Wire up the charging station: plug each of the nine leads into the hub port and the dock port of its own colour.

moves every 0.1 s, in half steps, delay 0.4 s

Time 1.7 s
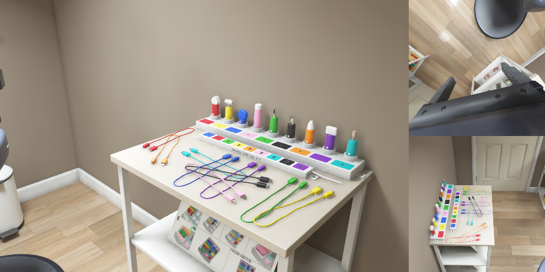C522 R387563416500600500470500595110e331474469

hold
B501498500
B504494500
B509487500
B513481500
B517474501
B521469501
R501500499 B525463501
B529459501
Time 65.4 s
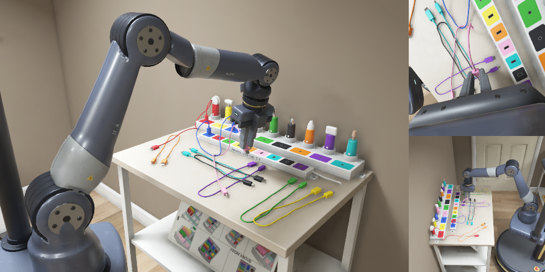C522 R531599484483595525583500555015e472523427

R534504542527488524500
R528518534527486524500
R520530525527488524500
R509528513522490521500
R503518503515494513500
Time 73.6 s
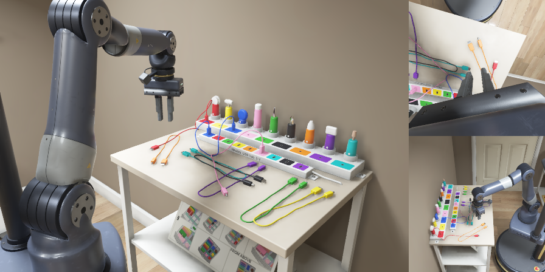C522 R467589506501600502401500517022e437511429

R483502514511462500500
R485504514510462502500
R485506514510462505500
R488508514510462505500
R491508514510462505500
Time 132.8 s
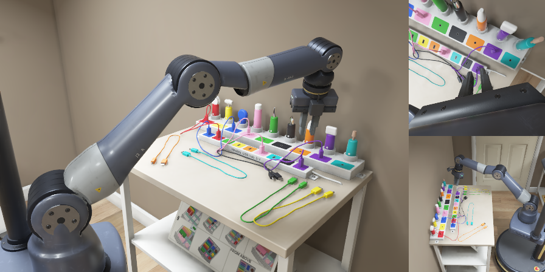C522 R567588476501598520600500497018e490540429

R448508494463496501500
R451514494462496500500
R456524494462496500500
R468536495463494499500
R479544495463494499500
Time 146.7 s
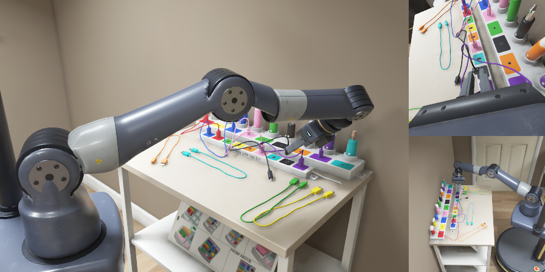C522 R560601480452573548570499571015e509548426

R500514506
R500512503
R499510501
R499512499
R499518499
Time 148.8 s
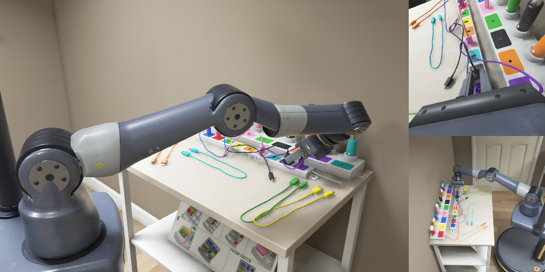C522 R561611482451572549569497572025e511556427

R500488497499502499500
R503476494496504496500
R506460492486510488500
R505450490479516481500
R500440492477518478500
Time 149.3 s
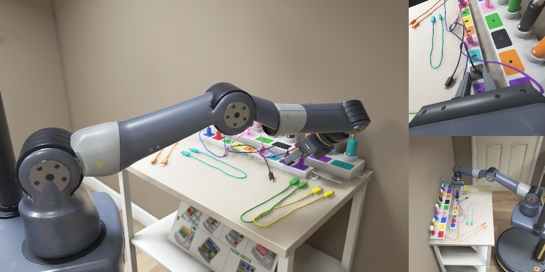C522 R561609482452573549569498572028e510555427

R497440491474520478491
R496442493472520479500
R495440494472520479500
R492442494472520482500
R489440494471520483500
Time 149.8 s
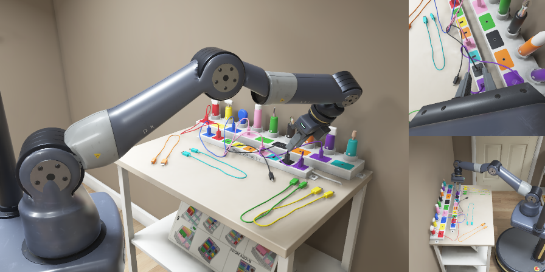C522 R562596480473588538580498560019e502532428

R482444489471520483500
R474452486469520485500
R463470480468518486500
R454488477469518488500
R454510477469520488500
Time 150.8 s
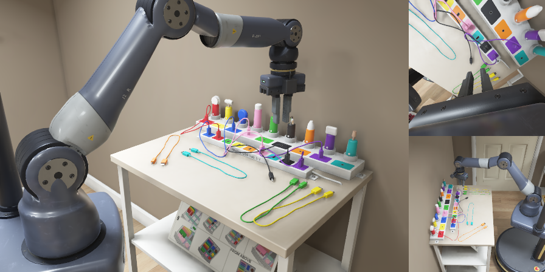C522 R548583473505599486596499527019e478507434

R493554495466518496500
R494552497468518497500
R494540497473514498500
R496522496482510498500
R499508496492506500500
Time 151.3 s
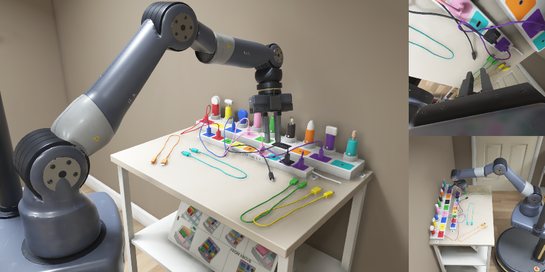C522 R545598472504589455600500510019e481518445

R500504497
hold
R499498499499500499500
hold
R499498499500500500500
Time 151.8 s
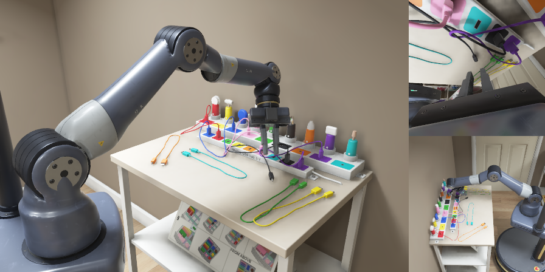C522 R545603472502583445600500503019e485528451

hold
hold
R498520489
R501540480500502500500
R501548477
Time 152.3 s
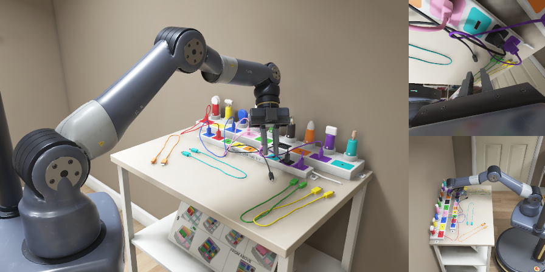C522 R545602472502583444600500503019e485528451

R499546479501502501500
R498538486
R499528493
R499518499
R499512499
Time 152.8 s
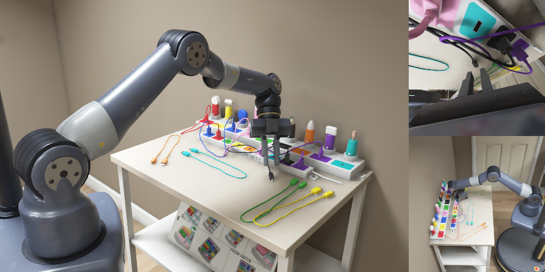C522 R545612468501583444600500501019e487530451

R499508496
hold
hold
R499500496499502501481
hold
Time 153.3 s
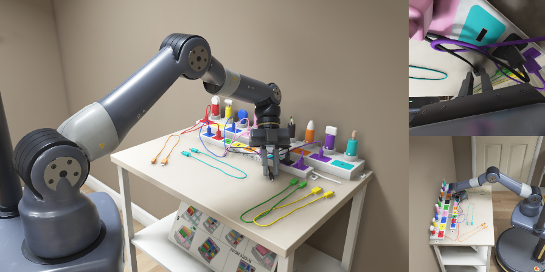C522 R545617468501583445600500502019e487532451

hold
hold
R499500496
R499496496
R499488496
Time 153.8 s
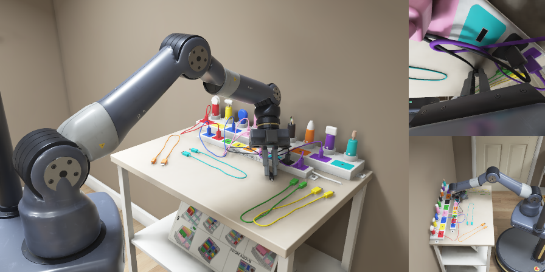C522 R545617468501583445600499501011e487532451

R499478496
R500472497500500500500
R499478499
hold
hold
hold
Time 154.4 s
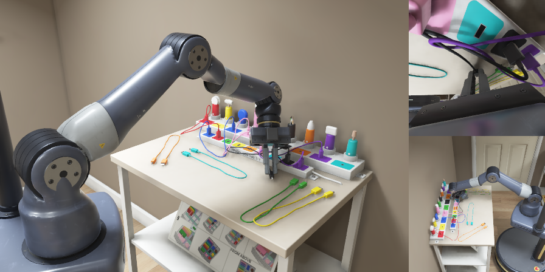C522 R546614468500583444600500501011e487530451

R499486499503500500500
R499472499508498500500
R500454500520498501500
R500442503531496501500
R494436511537496501500
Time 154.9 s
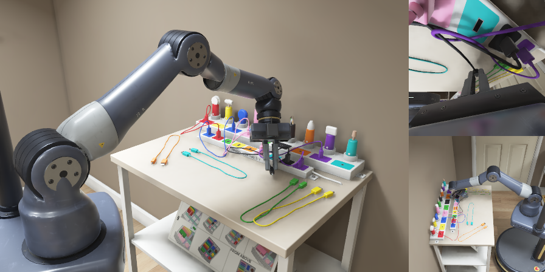C522 R545611468501583445600500501011e486529450

R486440521540496501500
R476456533541498503500
R472474543541498503500
R481488553540498501500
R499494558540498501500
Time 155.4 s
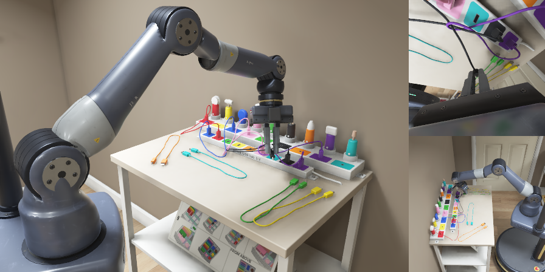C522 R544596471501596473600500505011e480514440

R516500559541498503500
R525500556541498503500
R532500555539498504500
R535500552539500504500
R538502552541500503500
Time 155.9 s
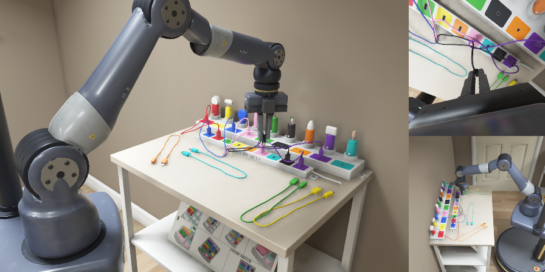C522 R542594485500600506600500507011e478508435

R539504548541498503500
R539508548541498503500
R539512545541500503500
R534522539541500503500
R529532531538500503500
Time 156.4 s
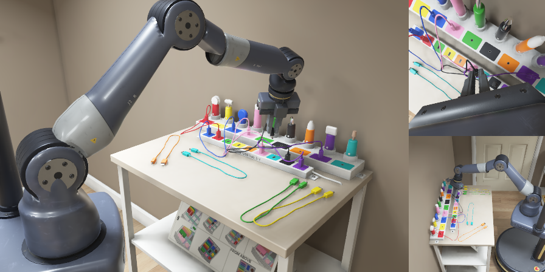C522 R552595500496591542600500509011e486515434

R516530518532500503500
R505520506521500502500
R500510500511500500500
R499504499506500500500
hold
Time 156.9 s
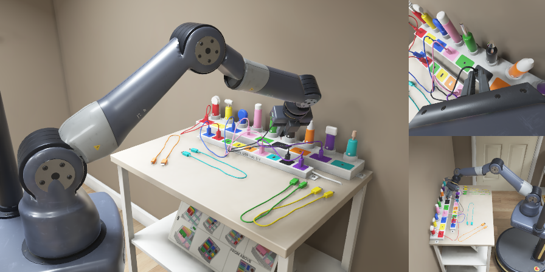C522 R561601510493571570600500510011e496527434

hold
hold
R499504499
R501508499
R501508499
R499508499
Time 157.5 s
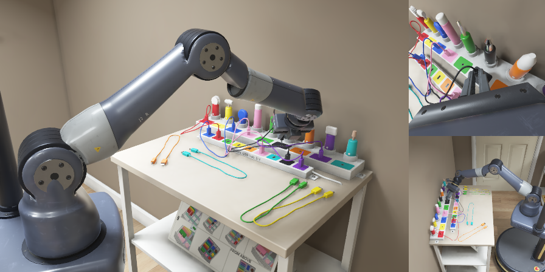C522 R561603510493567574600500510011e497528433

R499510499
R499512499
R497518497
R497524497
R497530497
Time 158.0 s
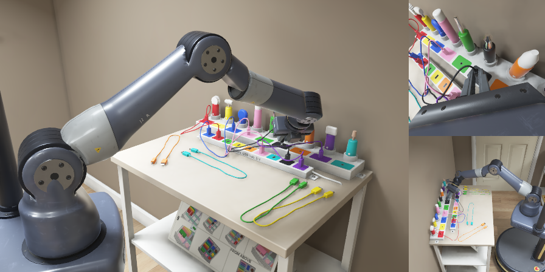C522 R561606510493567574600500510011e498529433

R497532497
R497530497
R497530497494500503500
hold
hold
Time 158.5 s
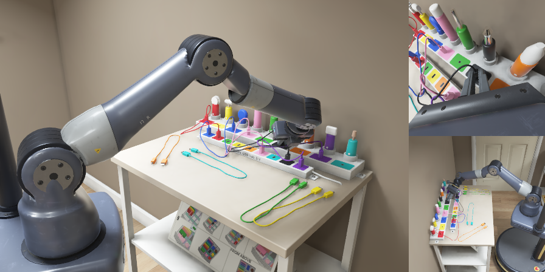C522 R561608510493565576600499510011e499531433

R497514497
R497502497493500501512
R497498497
hold
hold
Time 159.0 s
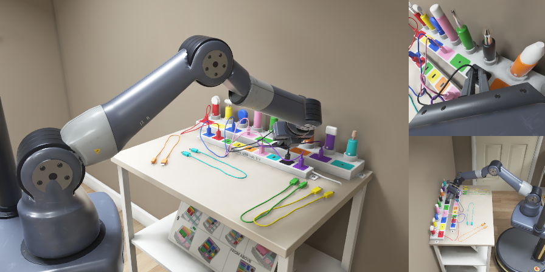C522 R561608510493565576600500510011e499531433

R499496499500500500500
hold
R499498499
hold
hold
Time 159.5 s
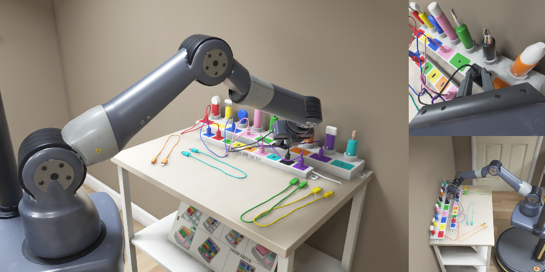C522 R561608510492567574600500510023e498531434

R501480480
R503462462
R501454460499500499500
R494458476494500500500
R474446483482500498500
R448438485469500496500
R424446489463500496500
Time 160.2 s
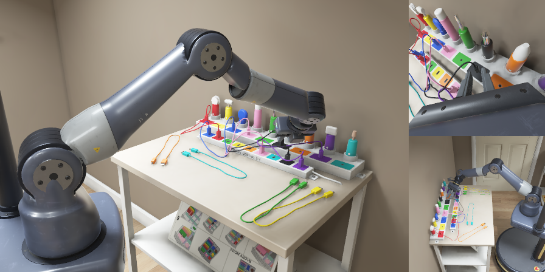C522 R561601503493567574600500510023e497526430

R410466491462502497500
R403480492462502497500
R401486491462500497500
R400492492459500497500
R400494492461500496500
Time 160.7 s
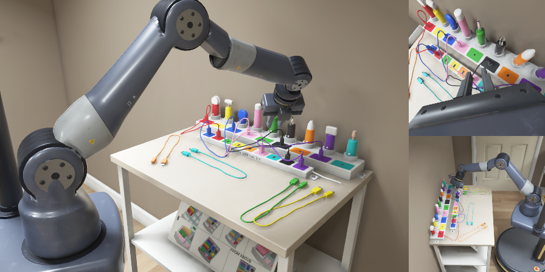C522 R546589501495584554600500508023e482509431

R400496492462502497500
R401498491462502497500
R401500491460502499500
R400498489460500499500
R398500491462500497500
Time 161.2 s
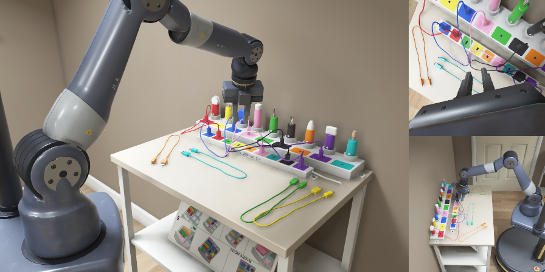C522 R517588499499599517600500507023e464498434

R398504491462502497500
R401508491460502499500
R403516492460502499500
R408530492462502500500
R417544490462502500500
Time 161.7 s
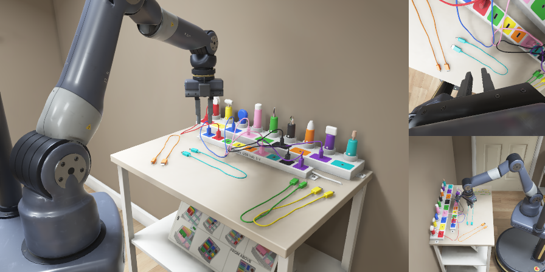C522 R490589497502598481600499505023e452497441

R434562490460502499500
R455572493463502499500
R477560496472502499500
R492538497482500501500
R497518497490500501500
